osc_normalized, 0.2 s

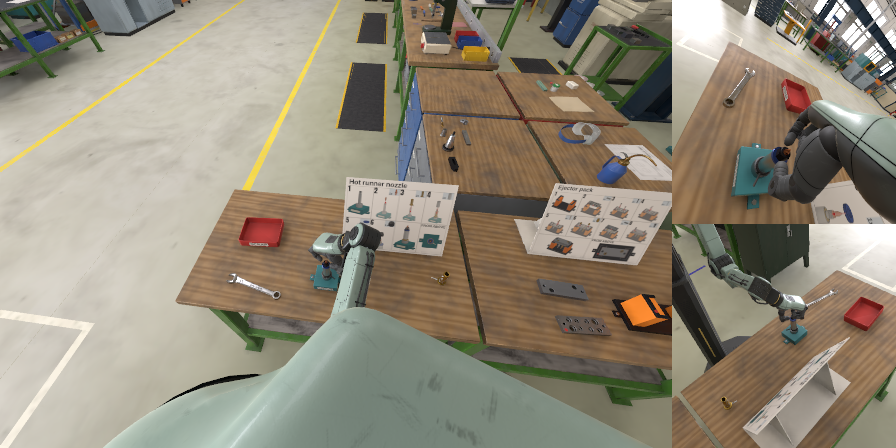R 307 -450 121, 0 1 -100, 99 -11 0, 19, tips 22 29 129, 23 80 130, 8 53 81, -14 50 72. Base. Head -62 52. Camera 65 -65 926, 29 -55 -79, -88 -47 0

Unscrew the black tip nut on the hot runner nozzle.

[-0.012, -0.006, -0.002, 0.002, 0.011, -0.479, 0.72, 0.000, 0.025, 0.000, 0.000, 0.000, 0.000, 0.000, -0.005, 0.031, 0.006, -0.010, 0.026, 0.000, 0.000, 0.000, 0.000, 0.000]
